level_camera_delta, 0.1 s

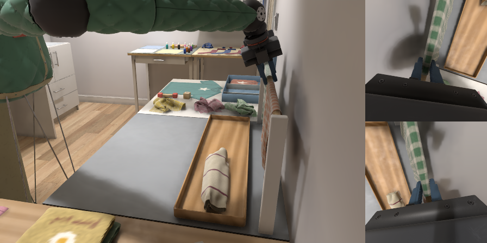R 272 227 906, 40 91 12, 91 -37 -20, 19. L 318 228 1105, 31 91 -29, -90 38 20, 19. Base. Camera 494, 0 38 93, 100 1 0

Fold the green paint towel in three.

R500498500500500500498 L499497500500500500497 B500500500
